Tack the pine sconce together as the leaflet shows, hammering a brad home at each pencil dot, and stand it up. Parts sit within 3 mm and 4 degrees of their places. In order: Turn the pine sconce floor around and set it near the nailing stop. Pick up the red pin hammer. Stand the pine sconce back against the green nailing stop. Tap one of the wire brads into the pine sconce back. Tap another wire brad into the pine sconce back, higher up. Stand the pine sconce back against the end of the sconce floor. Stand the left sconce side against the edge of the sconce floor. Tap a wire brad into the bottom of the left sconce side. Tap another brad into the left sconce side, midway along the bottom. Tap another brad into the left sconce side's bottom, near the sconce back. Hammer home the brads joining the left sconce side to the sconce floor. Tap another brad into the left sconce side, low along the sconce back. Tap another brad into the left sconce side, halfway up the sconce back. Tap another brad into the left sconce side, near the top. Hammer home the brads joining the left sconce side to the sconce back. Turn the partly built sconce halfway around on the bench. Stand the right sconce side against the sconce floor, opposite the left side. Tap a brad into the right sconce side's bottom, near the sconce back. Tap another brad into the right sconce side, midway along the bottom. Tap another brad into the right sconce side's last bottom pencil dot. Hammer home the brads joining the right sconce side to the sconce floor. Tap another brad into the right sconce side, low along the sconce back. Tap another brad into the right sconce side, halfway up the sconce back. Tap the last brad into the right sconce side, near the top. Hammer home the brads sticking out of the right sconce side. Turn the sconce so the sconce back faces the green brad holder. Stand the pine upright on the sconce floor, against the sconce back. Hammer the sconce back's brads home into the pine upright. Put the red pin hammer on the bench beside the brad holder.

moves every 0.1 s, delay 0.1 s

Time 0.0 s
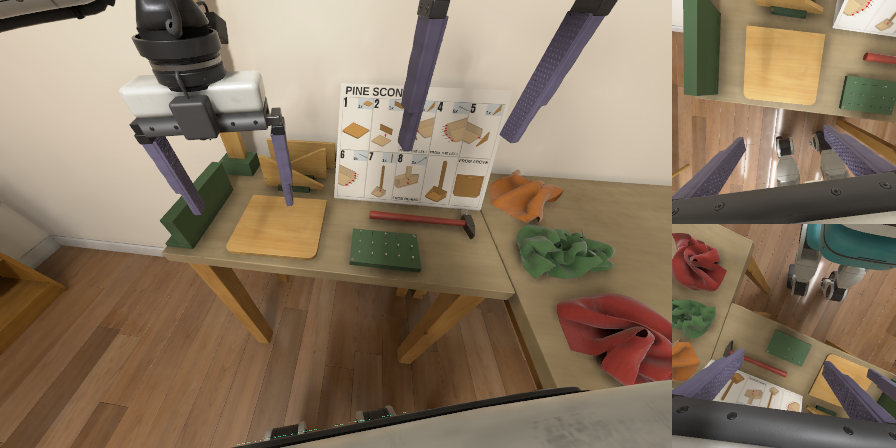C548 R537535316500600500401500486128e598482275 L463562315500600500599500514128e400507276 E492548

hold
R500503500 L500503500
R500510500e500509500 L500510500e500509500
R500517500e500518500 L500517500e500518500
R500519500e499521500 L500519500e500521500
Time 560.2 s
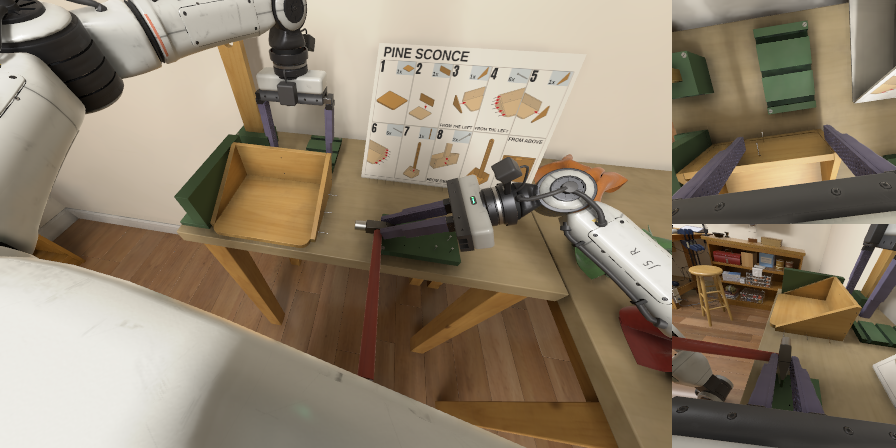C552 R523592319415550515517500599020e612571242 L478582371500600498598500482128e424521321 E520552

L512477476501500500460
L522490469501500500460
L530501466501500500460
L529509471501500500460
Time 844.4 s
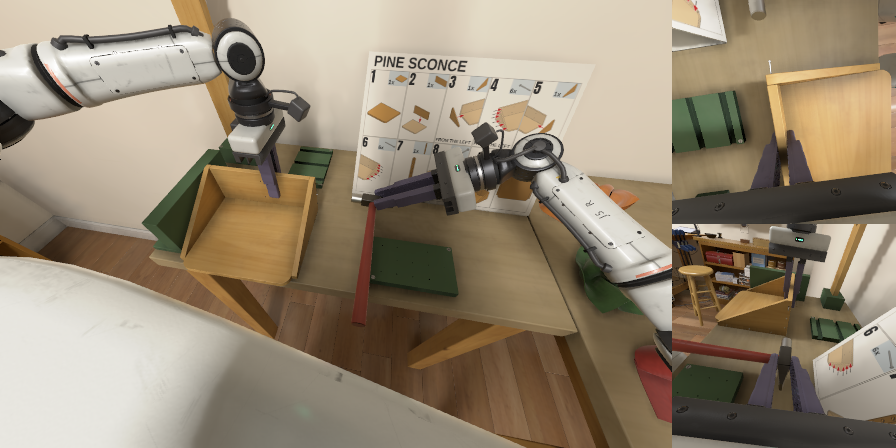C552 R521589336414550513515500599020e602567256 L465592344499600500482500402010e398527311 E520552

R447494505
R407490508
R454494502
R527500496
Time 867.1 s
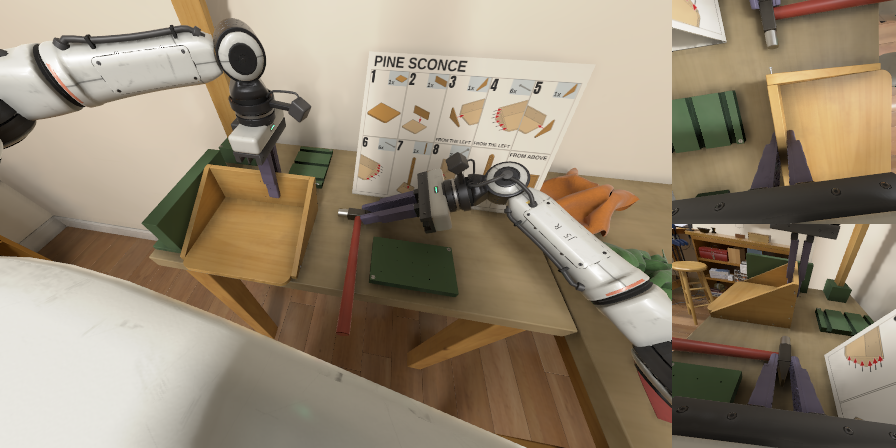C552 R515600334415550516518499598020e600573254 L465592344498600500482500402010e398527311 E520552

R499489500
R500495500
hold
hold
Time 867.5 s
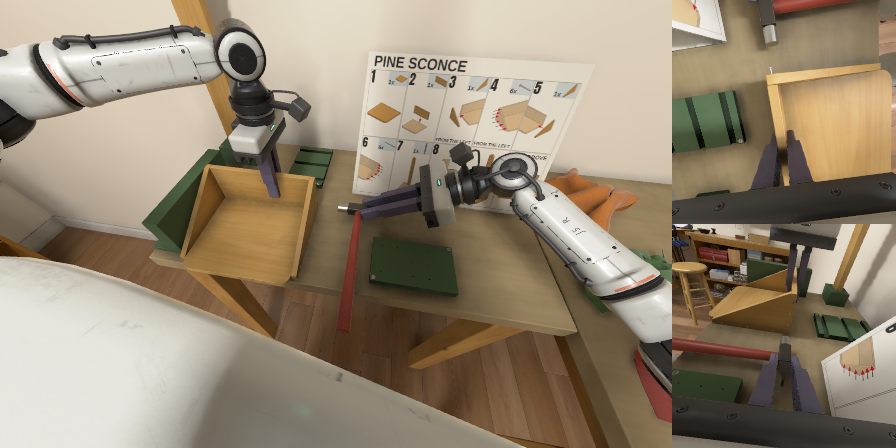C552 R514595334415550516518499598020e601572255 L465592344498600500482500402010e398527311 E520552

R506488500499502501500
R513476501498503501500
R519471502
R520475503
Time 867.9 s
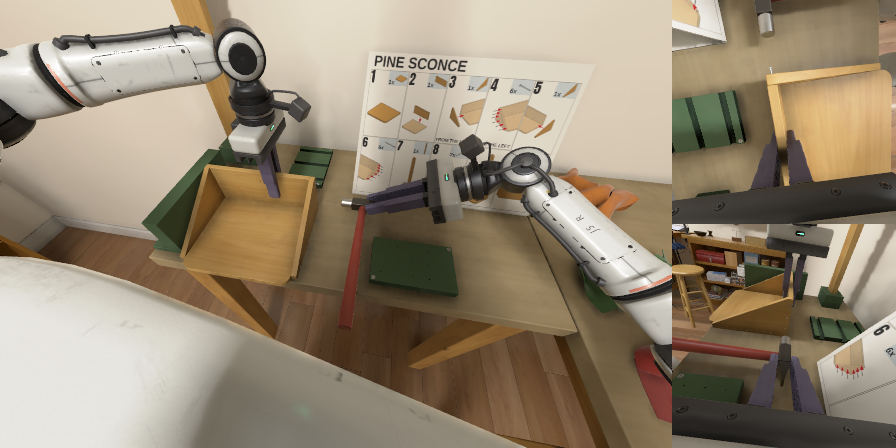C552 R517590335415549518520500598020e603569254 L465592344498600500482500402010e398527311 E520552

R513484502
R495494501
R444494505
R408490508
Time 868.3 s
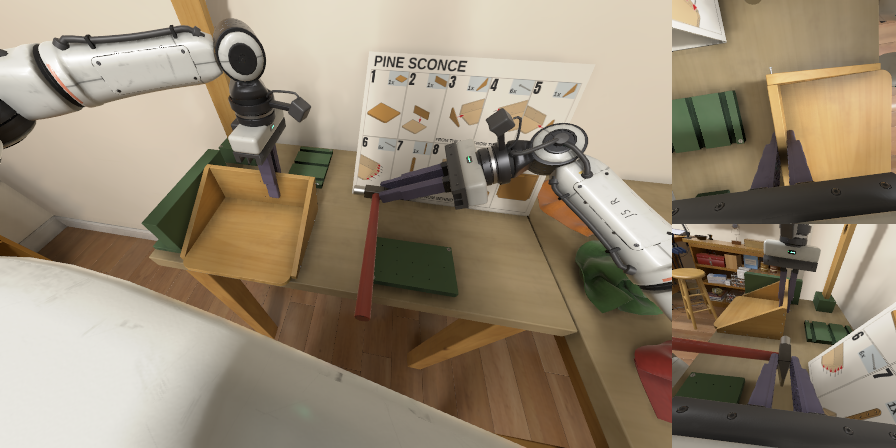C552 R522583335415549518520500598020e605566255 L465592344498600500482500402010e398527311 E520552

R458495503
R529500497501500502500
R552507495
R554505495
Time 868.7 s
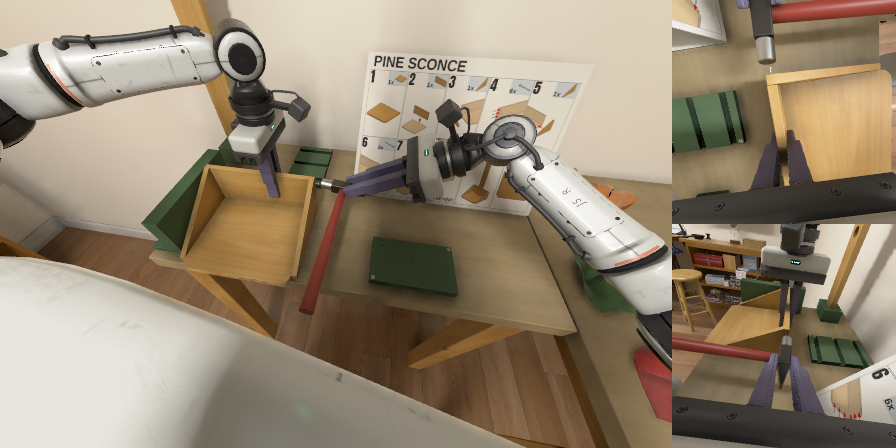C552 R508582337415550518520500598020e600565260 L465592344498600500482500402011e398527311 E520552

R531502497
hold
R501501500
R500500500
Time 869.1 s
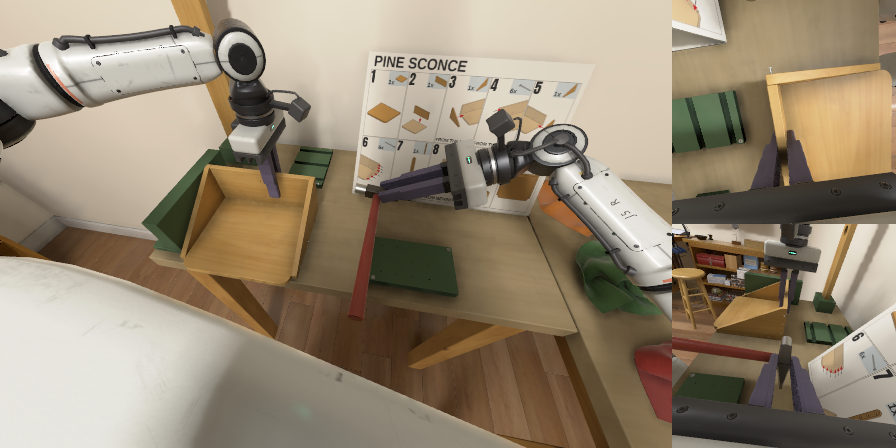C552 R522583335415549518520500598020e605566254 L465592344498600500482500402010e398527311 E520552

R491498501
R444492505499496500500
R407487508499492500500
R457492503499494500500
